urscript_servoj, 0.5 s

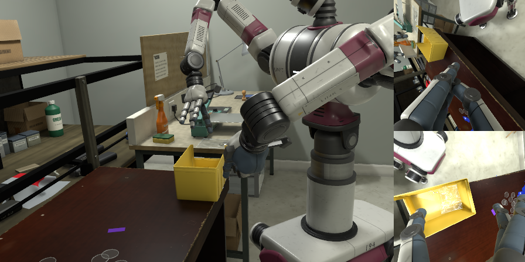R joints 168 37 -4 135 -17 -20 -41, 409 -239 956, 13 44 -89, 75 55 37, 126, tips 0 -76 145, 23 102 129, 0 74 147, -23 103 129. L joints 128 40 36 92 -14 -55 -101, 541 170 953, -17 -65 -74, 19 72 -67, 0, tips 0 -24 136, 23 -9 156, 0 -33 156, -23 -9 156. Torso joints 184. Camera 989 828 1292, -45 -85 -28, -88 48 -6
servoj([2.9277, 0.6464, -0.0666, 2.3570, -0.2984, -0.3458, -0.7240]) # right
rq_move(0) # right
set_thumb([0.000, -0.076, 0.145]) # right
set_index([0.023, 0.102, 0.129]) # right
set_middle([0.000, 0.074, 0.147]) # right
set_ring([-0.023, 0.103, 0.129]) # right
servoj([2.2416, 0.7007, 0.6200, 1.6063, -0.2396, -0.9643, -1.7584]) # left
rq_move(255) # left
set_thumb([0.000, -0.024, 0.136]) # left
set_index([0.023, -0.009, 0.156]) # left
set_middle([0.000, -0.033, 0.156]) # left
set_ring([-0.023, -0.009, 0.156]) # left
set_torso([0.184])

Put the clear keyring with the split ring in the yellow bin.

halt
